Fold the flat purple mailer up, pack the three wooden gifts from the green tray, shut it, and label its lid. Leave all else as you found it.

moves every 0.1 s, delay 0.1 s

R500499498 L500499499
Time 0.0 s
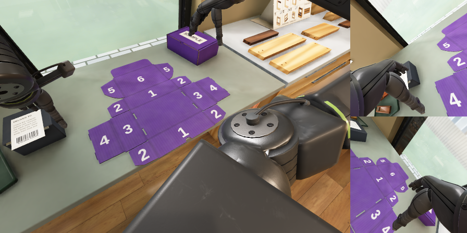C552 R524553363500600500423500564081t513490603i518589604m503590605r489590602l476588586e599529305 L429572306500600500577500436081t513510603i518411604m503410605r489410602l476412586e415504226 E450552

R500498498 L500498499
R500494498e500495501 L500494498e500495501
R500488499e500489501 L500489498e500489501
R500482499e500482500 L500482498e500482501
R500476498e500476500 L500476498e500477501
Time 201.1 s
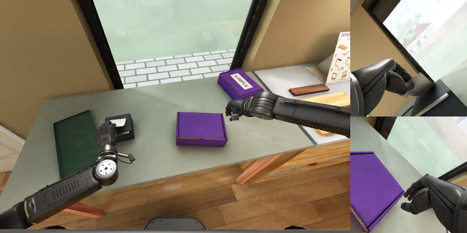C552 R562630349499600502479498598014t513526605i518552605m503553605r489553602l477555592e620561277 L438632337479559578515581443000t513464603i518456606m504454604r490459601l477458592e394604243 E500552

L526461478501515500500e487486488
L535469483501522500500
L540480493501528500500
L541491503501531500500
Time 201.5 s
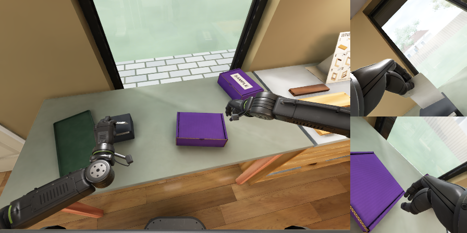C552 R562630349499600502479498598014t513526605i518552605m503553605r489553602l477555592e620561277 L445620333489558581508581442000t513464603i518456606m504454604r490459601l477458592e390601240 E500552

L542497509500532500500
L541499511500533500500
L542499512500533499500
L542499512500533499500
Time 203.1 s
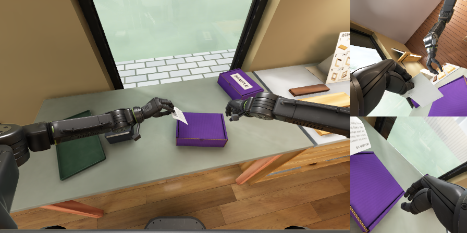C552 R562630349499600502479498598014t513526605i518552605m503553605r489553602l477555592e620561277 L500618347578556528448583481000t513464603i518456606m504454604r490459601l477458592e403580289 E500552

L563503512500529502500
L566505507500522502500
L561506503
L545505499500506501500
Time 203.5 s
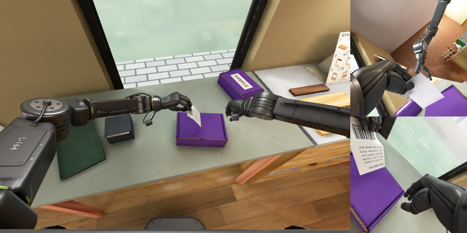C552 R562630349499600502479498598014t513526605i518552605m503553605r489553602l477555592e619561276 L519619350582557501443582499000t513464603i518456606m504454604r490459601l477458592e428576304 E500552

L525503498
L510501498
hold
Lt503492497
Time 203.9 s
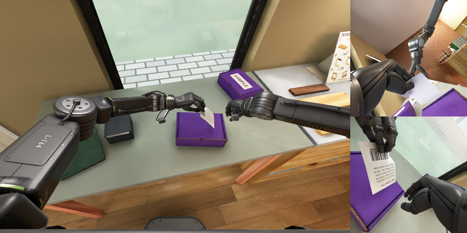C552 R561630349499600502479498598014t513526605i518552605m503553605r489553602l477555592e619561277 L529621350582557496443582502000t513464603i518456606m504454604r490459601l477458592e439578306 E500552

hold
hold
L499503498
L498510498
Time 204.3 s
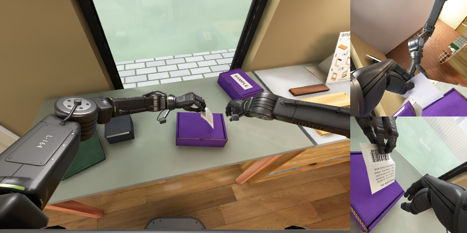C552 R561630349499600502479498598014t513526605i518552605m503553605r489553602l477555592e619561276 L530621350582557496443582502000t513464603i518456606m504454604r490459601l477458592e439579306 E500552

L498516498
L497519499
L494521499
L490521499
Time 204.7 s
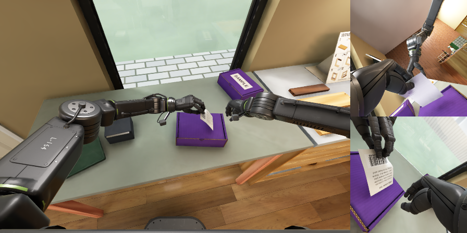C552 R562630349499600502479498598014t513526605i518552605m503553605r489553602l477555592e619561276 L530625350582557496443582502000t513464603i518456606m504454604r490459601l477458592e441581305 E500552

L487521499500500501500
L485521499500500502500
R494500499 L485521499501500504500
R486503499501500499500 L486521499501500506500
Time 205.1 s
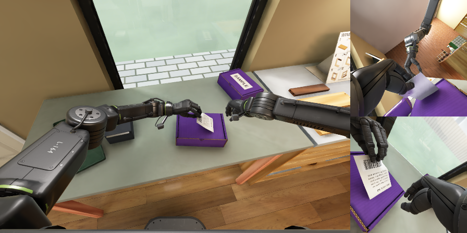C552 R561630349499600502479498598014t513526605i518552605m503553605r489553602l477555592e619561276 L527632351581558496442582502000t513464603i518456606m504454604r490459601l477458592e443586304 E500552

R474506500e486505519 L488519499501500506500
R462510501e479508526 L490517499500500506500e505501500
R454513501 L493514499500500505500e506500499
R450516501 L495510499500500504500
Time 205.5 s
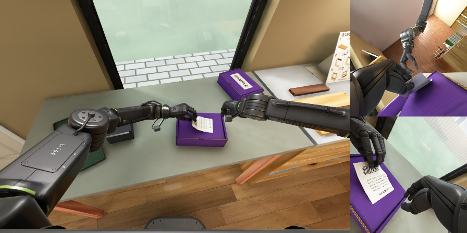C552 R555632349500600503479497598014t513526605i518552605m503553605r489553602l477555592e616562281 L523638351578563497437578502000t513464603i518456606m504454604r490459601l477458592e444587303 E500552

R454522501 L496506499501500503500
R462529500
R474529499
R485523499 L499500498
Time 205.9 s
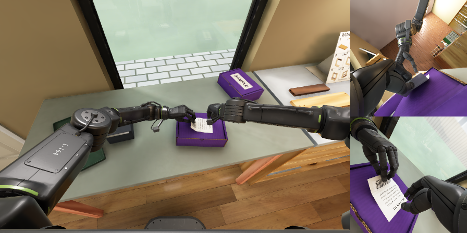C552 R541638350500600502480498598014t513526605i518552605m503553605r489553602l477555592e607568289 L522641351576565497435576503000t513464603i518456606m504454604r490458602l477458592e445587303 E500552

R494515499 Lt502492497r500502499
R498510499
R499506499
hold
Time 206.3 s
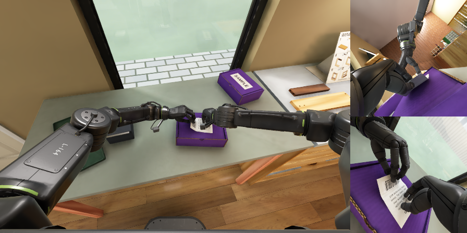C552 R538645350500600503479497598013t513526605i518552605m503553605r489553602l477555592e604572291 L522642351575566497434575503000t513464603i518456606m504454604r489458602l477458592e445587303 E500552

hold
hold
hold
hold
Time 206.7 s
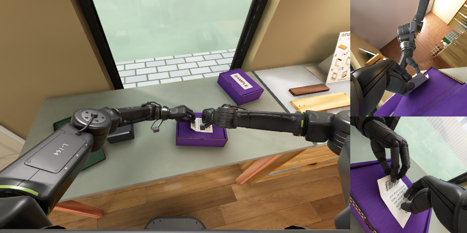C552 R538645350500600503479497598013t513526605i517551605m503553605r489553602l477555592e604573291 L522642351575566497434575503000t513465604i518456606m504455604r489458602l477458592e445587303 E500552

L498498499t501491497i499510496m500502499r501503499
hold
hold
Rt500500499i500502501
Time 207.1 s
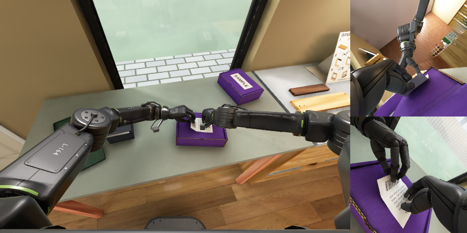C552 R538645350500600503479497598013t513526605i517551605m503553605r489553602l477555592e604573291 L521641351575566497434575503000t513465604i518457606m504455604r490459602l477458592e445587303 E500552

hold
hold
Ri501503501
L499499499t501494498i499507498m500501500
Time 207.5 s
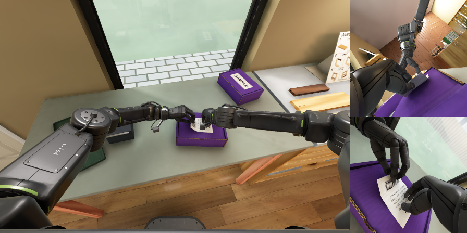C552 R538645350500600503479497598013t513526604i517551605m503553605r489553602l477555592e604573291 L521641351575566497434575503000t513465604i518457606m504455604r490459602l477458592e445587303 E500552

Rt500500501 Lt500498499i500502499r500501500
Lt500501500i500499500m500499500r500499500l500499500
Lt500501500i500498500m500498500r500498500l500498500
Ri500503501 Lt500501500i500495501m500497500r500497500l500497500
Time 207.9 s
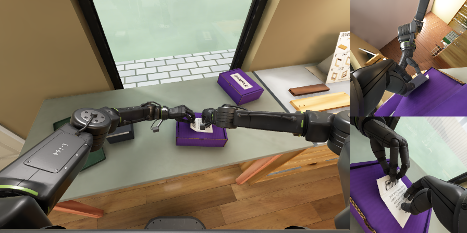C552 R538645350500600503479497598013t513526605i518551605m503553605r489553602l477555592e604573291 L521641351575566497434575503000t513467604i518457606m504455604r490459602l477458592e445587303 E500552

Lt500502500i500495500m500497500r500497500l500497500
Ri500504501 Lt500506500i500489500m500493500r500492500l500493500
Lt500513500i500484500m500488501r500486500l500485500
Lt500517499i500484500m500488501
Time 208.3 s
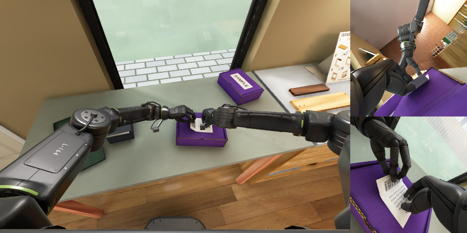C552 R538645350500600503479497598013t512526605i518552605m503553605r489553602l477555592e604573291 L521641351575566497434575503005t513470604i518454607m504451604r490454602l477454592e445587303 E500552

Rt500500499i500504500 Lt500515499i500490499m500493501r500490500
Lt500511498r500494500l500493500
Lt500508499m500499500
hold
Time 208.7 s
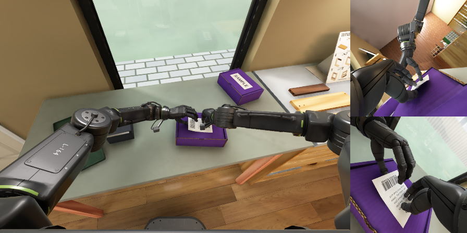C552 R537645350500600503479497598013t512526604i518552605m503553605r489553602l477555592e603573291 L522641351575566497434575503032t513484603i518439605m504440605r490440602l477440592e445587303 E500552

Rt501504499i500501500m500499499
Rt501510497i500496499m500497499 Lt499505501
Rt502517494i500493498m500495498 L497498499t499504501
Rt502516494i500491498 L497496499
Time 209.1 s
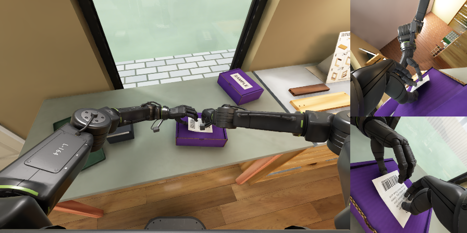C552 R537645350500600503479497598009t513530603i518552604m503551605r489553602l477555592e603573291 L521641351575566497434575503034t513486603i518439605m504439605r490439602l477437592e445587303 E500552

Rt501510496m500497499 L494495499t499502501
Rt499487505i500505502m500504502 L490494499
Rt499486505i500506502 L485494499t500498501
Ri500507503 L478494499499499502500t500495500
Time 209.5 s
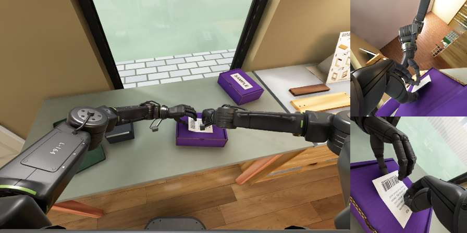C552 R538645350500600503479497598000t513539600i518548604m503548604r489553602l477555592e604573291 L520640351575566497434575503036t512488604i518439605m504439605r490439602l477437592e443586304 E500552

Ri500507502m500503501 L471497496499496509500
R500500499t499495501i500507502m500502501 L464501494499492516500
R501494499 L459504491499489521500
R503486499t500496500 L459506490499488522500
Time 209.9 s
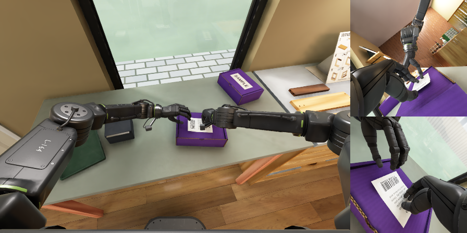C552 R538645350500600503479497598010t513528604i518551605m503552605r489553602l477555592e604573291 L512640351570571499429570500032t512483604i518439605m504439605r490439602l477437592e433581304 E500552

R509476499t500499500e509484497 L466513491499490519500
R514469498t500501500i500498499e513479494 L476519493499493514500
R517471498i500496499 L486519495500496509500
R515477498 L494515497
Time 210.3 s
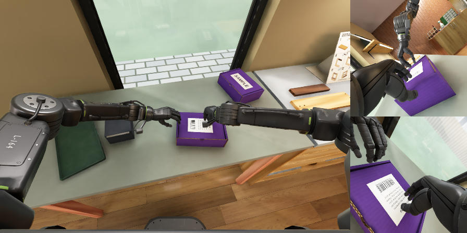C552 R540640350500600503479497598016t512525604i518556606m503553606r489553602l477555592e607569290 L501644348553584506416554490032t512483604i518439605m504439605r490439602l477437592e421573302 E500552

R511486499 L497510498500499502500
L499507499
hold
hold
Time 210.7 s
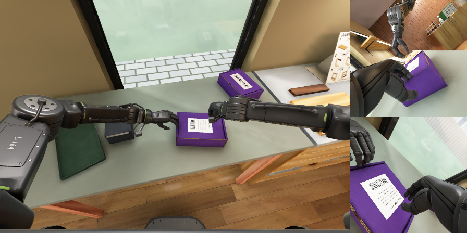C552 R544634350500600503479497598014t512526605i518553606m503553606r489553602l477555592e610566288 L499648348550586506414550488032t512483604i518439605m504438605r490439602l477437592e420574302 E500552

hold
Li500501500
Lm499503501
R498500499t500497500i500503500m500503500r500503500l500503500 Li500502500
R491501499500498500500t500491500i500508500m500508500r500509500l500508500 L500504499
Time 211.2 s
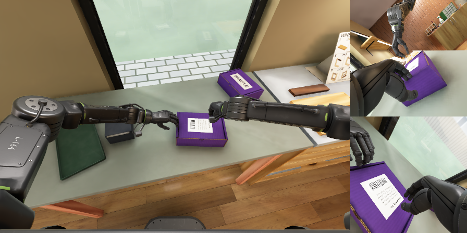C552 R544634350500600503479497598014t512526605i518553606m503553606r489553602l477555592e610565288 L499648348550586507415551488033t512483604i518438605m504437605r490439602l477437592e420574302 E500552

R482503500500496500500t500490500i500510500m500510500r500510500l500510500 L500506499i500501500
R471506500500493500500t500492500r500508500 Lm499504500
R462509501500491500500
R456512501500490500500e472508522 Lm500505500
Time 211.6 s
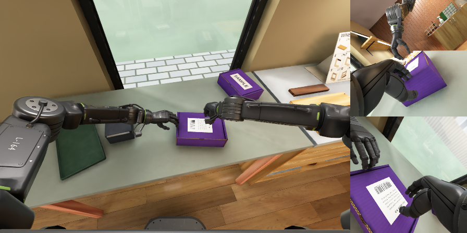C552 R538635350500600503475497597033t512517605i518562606m503563606r489563602l477565592e607567291 L499648348551586507415551488033t512483604i517438605m503437605r490439602l477437592e420575303 E500552

R454514501500490500500
R461519501500492500500 Lm500506500
R469524500500494500500 Li500502500
R481522500 Lm500507500
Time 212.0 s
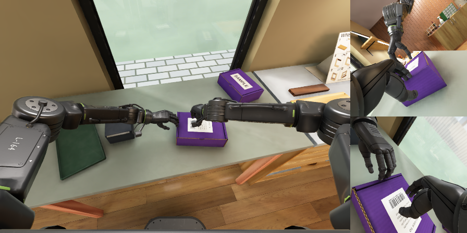C552 R525640350500600502465498594035t512516605i518563606m503563606r489564602l477565592e599569297 L499648348551586507415551488033t512483604i518438605m503436605r490439602l477437592e421575303 E500552

R491517500500498500500 Li500503500
R498511500 Lm500508500
R502507499 Li500503499
R507503499 Lm500508499
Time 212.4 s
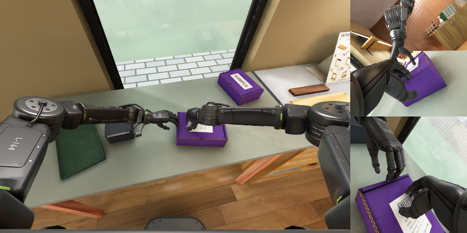C552 R521645351500600502463498593035t512516605i518563606m503563606r489564602l477565592e594573299 L499648348551586507415551488033t512483604i518438606m503437606r490439602l477437592e420575303 E500552

R513503499 Lm500509499
R519503499
R525502499
R528502498 Lm500509499
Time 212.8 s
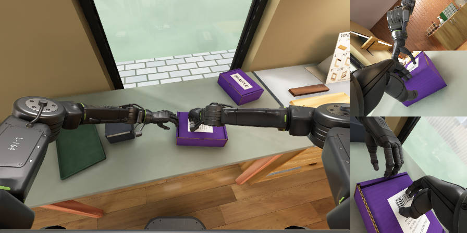C552 R525645351500600503463497593035t512516605i518564606m504563605r489564602l477565592e597573298 L499648349551586507415552488032t512483604i518439605m503437606r490439602l477437592e421575303 E500552

R530502498i499499499e518493489 Lm500510499
R530502498m499500500e518493488
R530502498e518491488
R529502498 Li500501500
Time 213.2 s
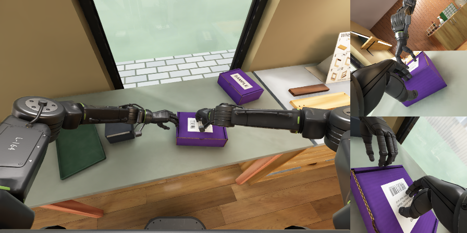C552 R534645350500600503463497593034t513516604i517563605m503563605r489564602l477565592e602572294 L499648349551586507415552488032t512483604i518440605m503438606r490439602l477437592e421575303 E500552

R526502498
R518502499m500501500 Lm500510498
Rt499499500i501501501
Li501500501m501511498
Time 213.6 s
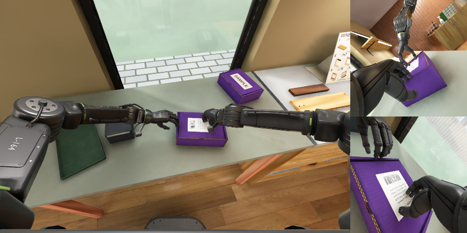C552 R540645350500600503463497593034t514516604i517563605m503563605r489564602l477565592e607570291 L499648349551586507415551489031t512483604i518440605m503438605r490439602l477437592e420575303 E500552

Rt498498500
hold
R502502500i499500500 Li500499500
R503500499t500496500i499504500m500503500r500503500l500504500 L501504499t500503500i500495500m500508498r500496500l500497500
R506493499t500490500i499511500m500509500r500509500l500509500 L500496499t500508500i500488500m500501499r500491500l501493500
